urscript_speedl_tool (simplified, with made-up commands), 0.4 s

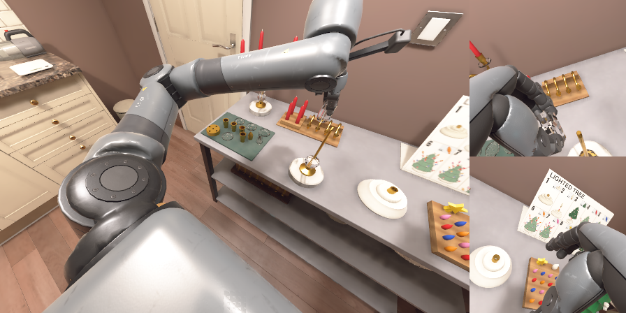R 473 211 114, 0 100 1, 80 0 60, 96, tips 17 -13 122, 29 106 123, 6 107 125, -18 107 121. L 256 233 373, 28 95 -12, -40 0 -91, 24, tips 17 -26 123, 25 -64 125, 6 -67 125, -14 -42 56. Base. Head 38 50. Camera 540, 0 77 64, 100 0 0

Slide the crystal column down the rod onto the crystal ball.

right: speedl(in_tool([0.000, 0.000, 0.000, 0.00, 0.00, 0.00]), a=5)
right: rq_move(0)
right: set_thumb([0.000, 0.000, 0.000])
right: set_index([0.000, 0.000, 0.000])
right: set_middle([0.000, 0.000, 0.000])
right: set_ring([0.000, 0.000, 0.000])
left: speedl(in_tool([0.065, 0.001, 0.034, 0.00, 0.02, 0.00]), a=5)
left: rq_move(232)
left: set_thumb([0.000, 0.000, 0.000])
left: set_index([0.000, 0.000, 0.000])
left: set_middle([0.000, 0.000, 0.000])
left: set_ring([0.000, 0.000, 0.000])
set_base([0.000, 0.000, 0.000])
set_head([0.00, 0.00])
